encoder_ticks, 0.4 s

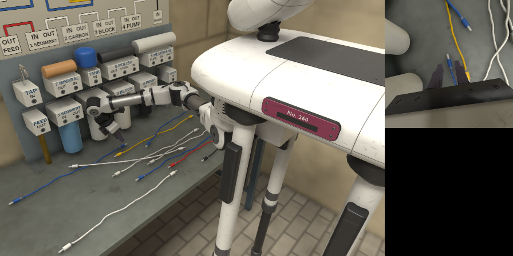R joints 27 85 -98 77 73 -101 145, 819 30 62, -3 -42 -91, -100 7 0, 28. Torso joints 620. Base. Camera -154 637 855, 54 -63 -55, -74 -67 3
2352,3014,931,2925,2875,894,3693,28,620,0,0,2048

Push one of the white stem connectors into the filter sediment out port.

2356,3011,928,2931,2869,899,3690,28,620,0,0,2048
